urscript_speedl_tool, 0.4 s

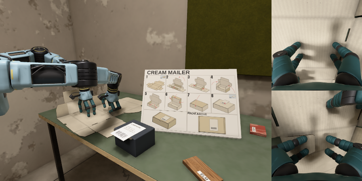R -176 357 905, -24 94 24, -65 -34 68, 40, tips 19 -28 113, 19 28 113, -19 28 112, -19 -28 112. L -308 357 891, 0 100 0, -69 0 72, 81, tips 19 48 131, 19 -49 131, -19 -48 131, -19 47 131. Base. Camera 374, -1 26 97, 100 4 0

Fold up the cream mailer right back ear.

speedl(in_tool([0.001, -0.043, -0.158, 0.00, -0.01, 0.00]), a=5) # right
rq_move(162) # right
set_thumb([0.000, 0.000, 0.000]) # right
set_index([0.000, 0.000, 0.000]) # right
set_middle([0.000, 0.000, 0.000]) # right
set_ring([0.000, 0.000, 0.000]) # right
speedl(in_tool([0.000, 0.000, 0.000, 0.00, 0.00, 0.00]), a=5) # left
rq_move(56) # left
set_thumb([0.000, 0.000, 0.000]) # left
set_index([0.000, 0.000, 0.000]) # left
set_middle([0.000, 0.000, 0.000]) # left
set_ring([0.000, 0.000, 0.000]) # left
set_base([0.000, 0.000, 0.000])
